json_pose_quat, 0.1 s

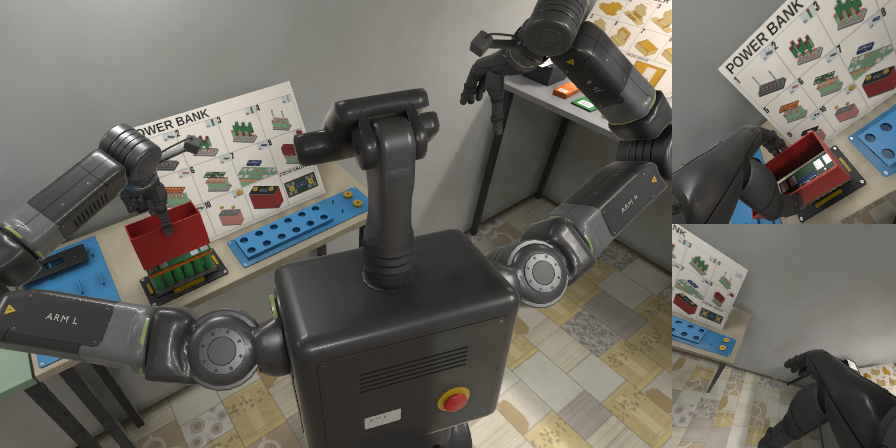R 360 -298 339, 0 0 -100, 100 0 0, 96, tips 15 -12 123, 21 106 124, 4 106 125, -13 107 122, -28 104 102. L 440 329 157, -15 -5 -99, -94 -30 16, 57, tips 15 -9 124, 24 -82 125, 6 -82 125, -10 -42 56, -22 -42 51. Base. Camera -308 160 761, 71 -18 -67, -27 -96 -2
{"right": {"position": [0.360, -0.298, 0.339], "rotation": [0.001, -0.707, -0.707, 0.000], "gripper": 0.096, "thumb": [0.015, -0.012, 0.123], "index": [0.021, 0.106, 0.124], "middle": [0.004, 0.106, 0.125], "ring": [-0.013, 0.107, 0.122], "little": [-0.028, 0.104, 0.102]}, "left": {"position": [0.440, 0.329, 0.157], "rotation": [0.064, 0.804, -0.590, -0.046], "gripper": 0.057, "thumb": [0.015, -0.009, 0.124], "index": [0.024, -0.082, 0.125], "middle": [0.006, -0.082, 0.125], "ring": [-0.010, -0.042, 0.056], "little": [-0.022, -0.042, 0.051]}, "base": [0.000, 0.000, 0.000]}

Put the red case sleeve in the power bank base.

{"left": {"position": [0.440, 0.329, 0.156], "rotation": [0.063, 0.805, -0.588, -0.048], "gripper": 0.042, "thumb": [0.016, -0.022, 0.123], "index": [0.023, -0.074, 0.125], "middle": [0.006, -0.076, 0.124], "ring": [-0.011, -0.041, 0.057], "little": [-0.021, -0.041, 0.052]}}
